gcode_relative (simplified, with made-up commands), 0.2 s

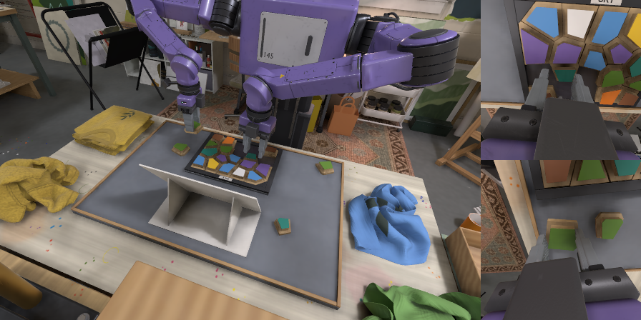R 322 -255 71, 0 0 -100, 99 15 0, 45. L 372 -8 74, 0 -1 -100, -8 -100 1, 39. Base. Camera 930 149 552, -70 -25 -67, -37 93 4

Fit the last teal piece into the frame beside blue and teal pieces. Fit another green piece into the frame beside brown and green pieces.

T1 G91 G1 X15.4 Y46.6 Z5.4 A0.2 B-0.1 C-13.0 S41.9
T2 G91 G1 X26.6 Y34.0 Z3.7 A0.0 B-0.2 C3.6 S43.3
